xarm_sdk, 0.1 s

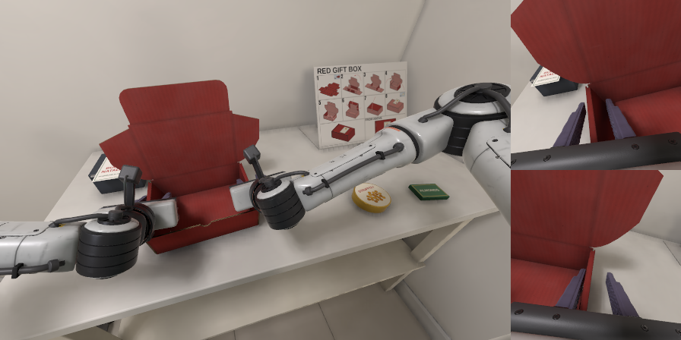R 547 -119 43, 84 -2 -55, 4 -100 8, 44. L 544 126 44, 84 4 -55, -1 -100 -8, 44. Base. Head -16 39. Camera 152 -24 412, 75 -22 -63, -28 -96 0
right.set_servo_cartesian([547.1, -119.3, 43.5, 171.4, -56.4, 9.2])
right.set_gripper_position(295)
left.set_servo_cartesian([543.8, 125.9, 44.0, -171.4, -56.4, -7.8])
left.set_gripper_position(293)
base.move(0.0, 0.0, 0.0)
head.move(-16.1, 39.0)

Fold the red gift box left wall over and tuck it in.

right.set_servo_cartesian([548.2, -135.5, 45.0, 161.1, -57.3, 16.9])
right.set_gripper_position(281)
left.set_servo_cartesian([544.4, 142.6, 46.6, -161.4, -57.4, -15.1])
left.set_gripper_position(279)
base.move(0.0, 0.1, 0.0)
